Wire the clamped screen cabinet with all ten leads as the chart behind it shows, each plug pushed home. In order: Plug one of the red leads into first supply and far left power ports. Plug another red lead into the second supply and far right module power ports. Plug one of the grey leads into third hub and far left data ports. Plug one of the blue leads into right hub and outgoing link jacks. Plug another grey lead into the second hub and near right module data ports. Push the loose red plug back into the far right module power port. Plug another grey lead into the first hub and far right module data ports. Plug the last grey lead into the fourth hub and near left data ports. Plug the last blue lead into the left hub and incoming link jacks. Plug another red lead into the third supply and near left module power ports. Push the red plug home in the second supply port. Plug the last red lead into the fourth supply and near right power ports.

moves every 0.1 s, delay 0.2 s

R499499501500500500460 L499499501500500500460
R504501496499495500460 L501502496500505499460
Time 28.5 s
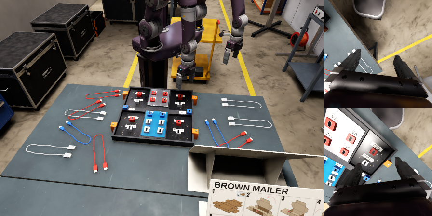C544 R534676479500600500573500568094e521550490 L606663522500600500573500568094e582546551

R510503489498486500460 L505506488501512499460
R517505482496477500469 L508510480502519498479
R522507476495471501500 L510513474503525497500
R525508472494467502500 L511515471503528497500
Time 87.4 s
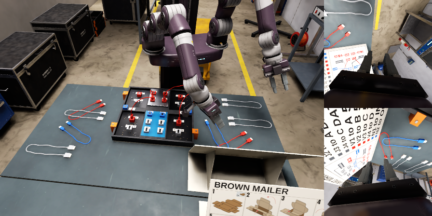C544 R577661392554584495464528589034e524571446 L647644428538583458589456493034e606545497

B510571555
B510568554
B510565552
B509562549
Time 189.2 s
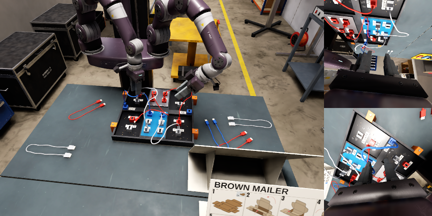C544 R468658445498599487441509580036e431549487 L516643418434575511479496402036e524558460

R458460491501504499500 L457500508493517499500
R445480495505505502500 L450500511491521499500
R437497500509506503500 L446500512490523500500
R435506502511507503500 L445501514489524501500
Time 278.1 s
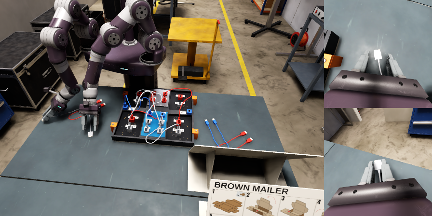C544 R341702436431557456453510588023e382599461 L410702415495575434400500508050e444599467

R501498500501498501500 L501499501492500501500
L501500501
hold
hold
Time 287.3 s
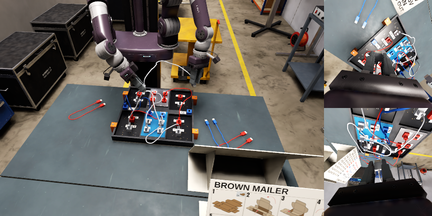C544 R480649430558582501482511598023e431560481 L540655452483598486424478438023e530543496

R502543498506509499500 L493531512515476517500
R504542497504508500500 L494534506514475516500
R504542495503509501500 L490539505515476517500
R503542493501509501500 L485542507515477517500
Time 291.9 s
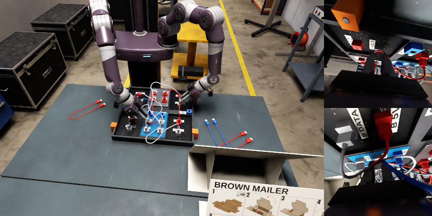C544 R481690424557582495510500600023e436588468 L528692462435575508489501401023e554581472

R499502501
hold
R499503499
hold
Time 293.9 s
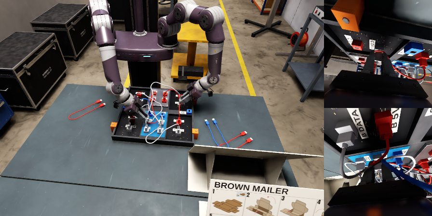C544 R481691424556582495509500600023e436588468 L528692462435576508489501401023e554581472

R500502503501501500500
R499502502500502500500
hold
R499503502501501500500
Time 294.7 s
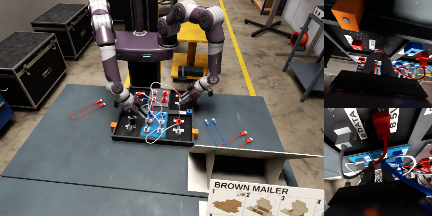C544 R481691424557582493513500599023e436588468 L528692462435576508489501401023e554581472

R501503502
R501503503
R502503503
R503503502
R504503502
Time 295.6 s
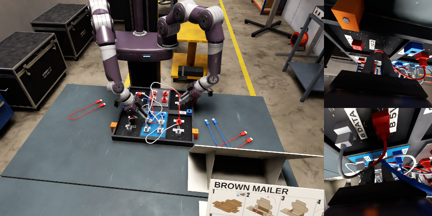C544 R482691424556583493513500599023e437588468 L528692462435576508489501401023e554581472

R502502500500501501500
hold
hold
R502502499500500499500
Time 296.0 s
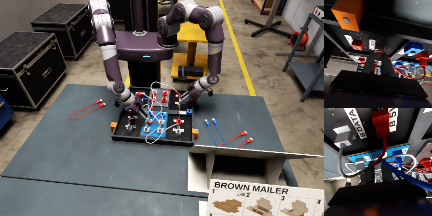C544 R482690424554584493513500599023e437587468 L528692462435576508489501401023e554581472

R503500498
R503499497
hold
R502501496
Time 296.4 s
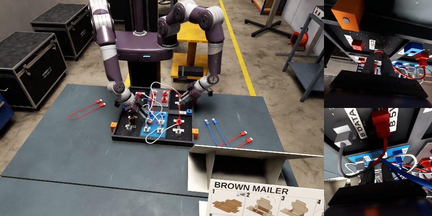C544 R482690424554584494513499599023e437587468 L528692462435576508489501401023e555581472

R501501497
R500502498499500499500
R499502499499499500500
R498501501499499500500
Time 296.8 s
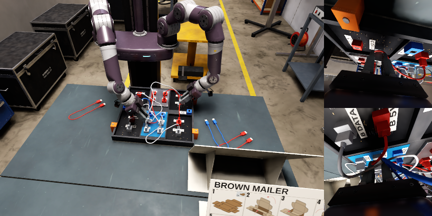C544 R482690424555583494512499599023e437588468 L528692463435576508489501401023e554581472

R498502502499499500500
R498502503500498500500
hold
R499502502500500501500
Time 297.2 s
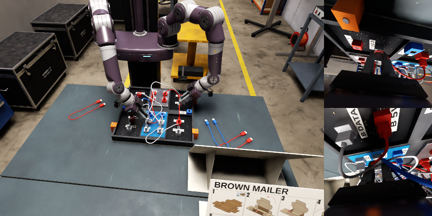C544 R482690424556583494511500599023e436588468 L528692462435575508489501401023e555581472

hold
R499503501
R499503501501501501500
hold
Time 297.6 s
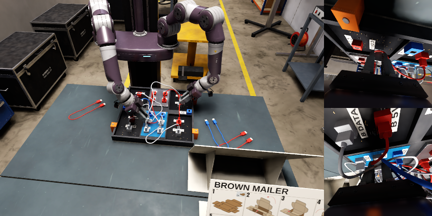C544 R482690424556583494510500599023e436588468 L528692462435576508489501401023e554581472

hold
R499504501
R499504502
R499505502
hold
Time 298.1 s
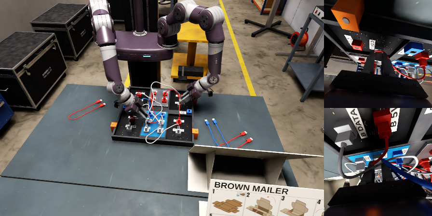C544 R482691424556583494511499599023e436588468 L528692462435576508489501401023e554581472

R499506502
R499506502
R499507502
R499508502
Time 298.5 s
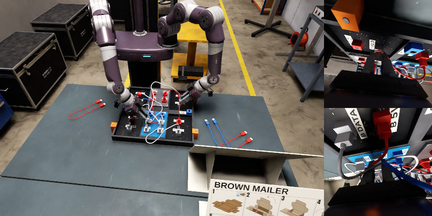C544 R482691424556583494511500599023e436588468 L528692462435576508489501401023e554581472

R499509502
R499509502
R499508502
R499507502
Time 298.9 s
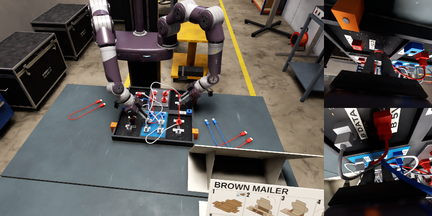C544 R482692424556583494511500599023e436589468 L528692463435576508489501401023e555581472

R499508502
R499509503
hold
R499510503502501502500
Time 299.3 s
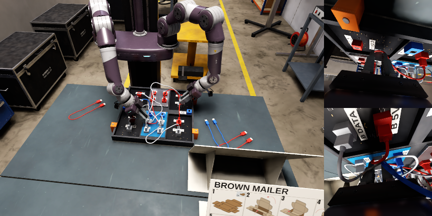C544 R482692424556582494511500599023e436590467 L528692463435576507490501401023e554581472

R499500500500500500500 L499500500500500500500
hold
hold
hold
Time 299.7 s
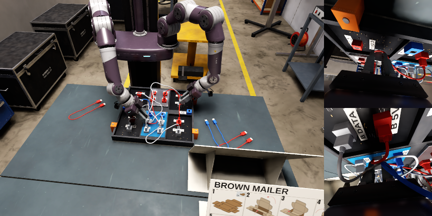C544 R482692424557582494511500599023e436589468 L528692462435575508489501401023e555581472

hold
L499501500
R499502500 L499503500
R499503500 L499505500
R499504500 L499508500
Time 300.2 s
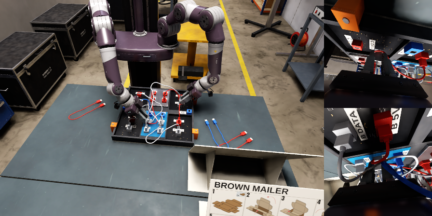C544 R482692424557582494511500599023e436589468 L528692462435575508489501401023e555581472

R499505500
L499506499
hold
hold
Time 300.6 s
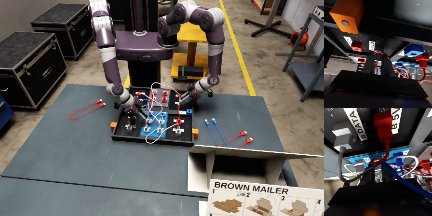C544 R482692424557582494511500599023e436590467 L528694463434575507490501401023e555583472

L499500500500500499510
L500496501500500500508
L500494501
L499494500
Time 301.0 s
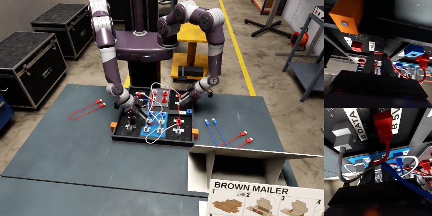C544 R482692424557582494511500599023e436590467 L528694463434575508489501401033e555583472

L499496500500500500500
hold
hold
L499500500500500500490
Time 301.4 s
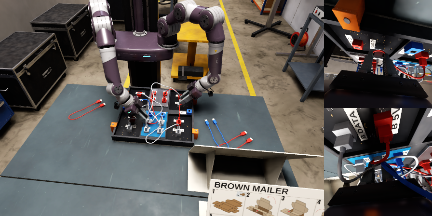C544 R482692424557582494511500599023e436590467 L528692463434575508489501401031e555581473

L499500500500500500490
L499500500500500500477
hold
hold
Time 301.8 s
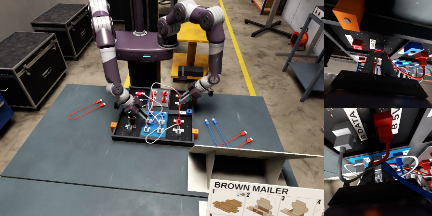C544 R482692424557582494511500599023e436590467 L528692463434575508489501401024e555581473

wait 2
L499501500
L499502500
L499504500
L499506500
hold
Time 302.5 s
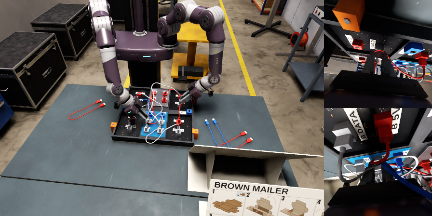C544 R482692424557582494511500599023e436590467 L528692463433574508490501401023e555582473

hold
hold
hold
hold
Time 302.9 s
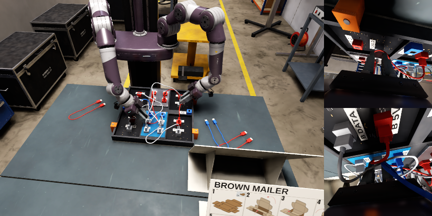C544 R482692424558582494511500599023e436590467 L528692463433574508490501401023e556582472

R499502500 L499501501500500499500
R499500500500500500513 L500497501500500500513
L500496501
L499496501
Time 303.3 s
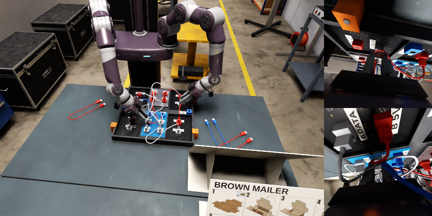C544 R482692424557582494511499599023e436590468 L528692463433574508490501401024e556582473

R499498502
R499497502 L500498502
R496492501 L504493501
R492487501 L508487499
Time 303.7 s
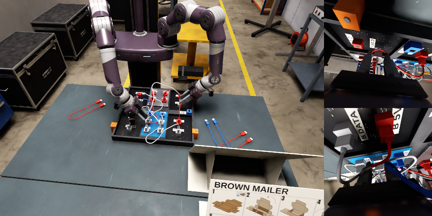C544 R482692424558582494511500599036e436589468 L528691463433574508490501401036e556581473

R488481502 L511482499
R487477503 L513480500500499500500
R490478502501501500500 L514485497498493499500
R494481501502502501500 L515494493496487496500
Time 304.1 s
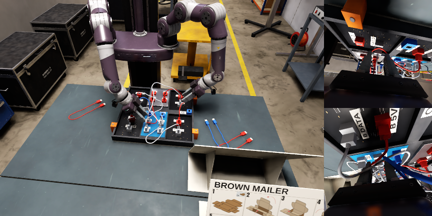C544 R478686424558582494511500599036e433583470 L533685462433574507490501401036e556576476

R496480500503503501500 L523500488495480493500
R495476501503504501500 L530501486494476490500
R494472501504504501500 L533503486495474488500
R493469501504505501500 L532506487497474487500
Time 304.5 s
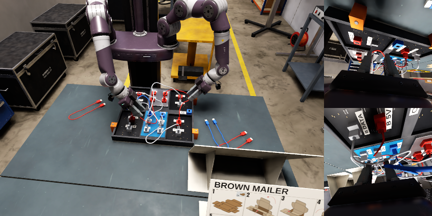C544 R476677424556582494515497599036e431575472 L541683458439578488513495401036e559572483

R493466502504506502500 L524511490501473487500
R494462503504506502500 L515514495504473488500
R497458504504507502500 L511514500508474488500
R499458505504507502500 L510512504510475488500
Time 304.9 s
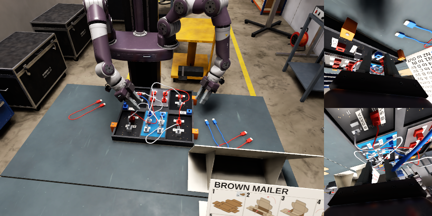C544 R473664424554584494523492597036e430565477 L553687452463587468548488413036e558570485

R503462506503505502500 L507509506509479490500
R506469506501504501500 L504506507508484492500
R505482504 L502502505505491495500
R502493502
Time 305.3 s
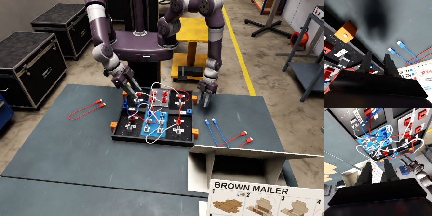C544 R474647425551586492532489594036e430555485 L557692454487595471572489432036e552570483

hold
hold
hold
B502505497
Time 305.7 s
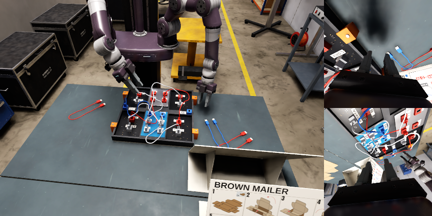C544 R475644426551586491534489594036e430554486 L558693454491596474575489435036e550569483

B504515493
B508526487
R503500500501500501500 B511536482
L503502499 B514545478
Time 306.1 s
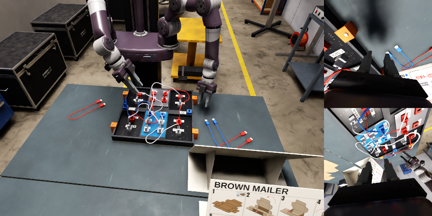C544 R476644425551585491535489593036e434554484 L559692452491596474574489434036e555569479

B516553475
B518558472
B520562470
B521564469
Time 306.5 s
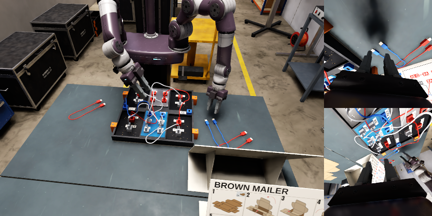C544 R488644416550586488541489590036e451554478 L573693437489596475570489429036e571570464

R500500500 B520564469
B519562470
B519559471
B517552474
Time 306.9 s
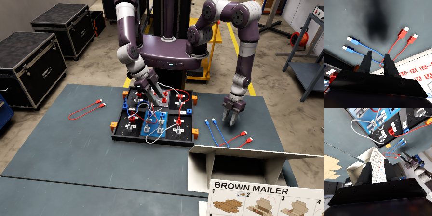C544 R502644403549586484549489586036e471554468 L589693416487596476563489423036e589570443

B514545478
B511536482
B508526487
B505516492
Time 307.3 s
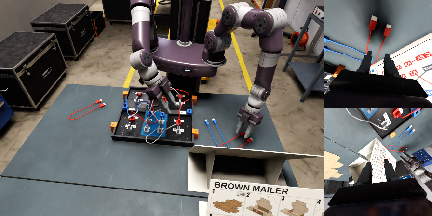C544 R513644391547586480555489582036e484554460 L600693398485596477557489419036e601569428

hold
hold
hold
hold
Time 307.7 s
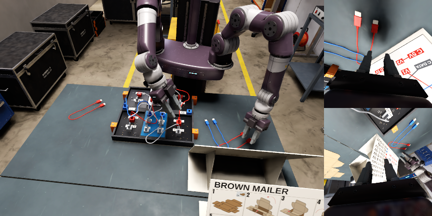C544 R515644389547586479557489581036e487554458 L603693394485596477555489417036e603569424

hold
hold
hold
hold
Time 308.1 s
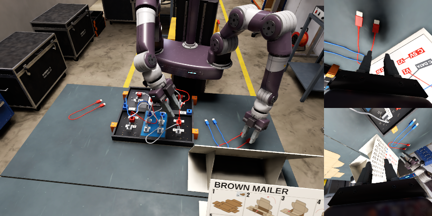C544 R515644389547586479557489581036e487554458 L602693394485596477555489417036e603570424

hold
hold
R509499505502501501500 L500504505504494496500
R520498510505502502500 L500509511508487493500
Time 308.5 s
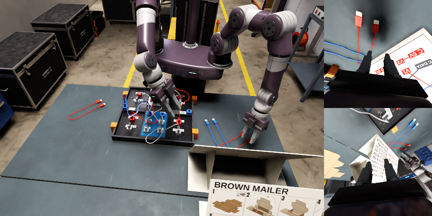C544 R515644389547586479557489581036e487554458 L602693394485596477555489417036e603570424

R528499514508504503500 L500512517512482489500
R533500518509505504500 L499511522515478486500
R535500519508505505500 L497509526516476485500
R533502520508505506500 L496506529516476485500
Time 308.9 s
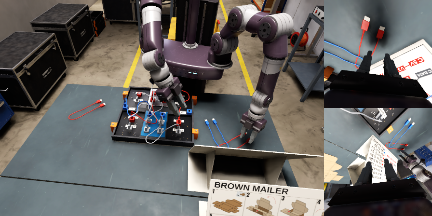C544 R524644393543589485561484578036e494553459 L603697399500599489570492429036e596572419

R529508521508505507500 L493502531517477486500
R524514522508506507500 L490499532518477488500
R518518522507506507500 L485498531518477491500
R513521523507506508500 L480498531518477494500
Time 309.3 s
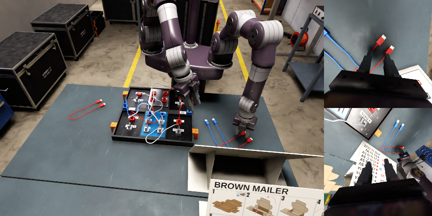C544 R538647401533594492569482571036e503553460 L601699411520597517588489455036e586575411

R510522523506506509500 L474500532519477498500
R509522522505506509500 L468503531519476502500
R507522522505506509500 L463506530519474505500
R504521520504506508500 L461507527518475508500
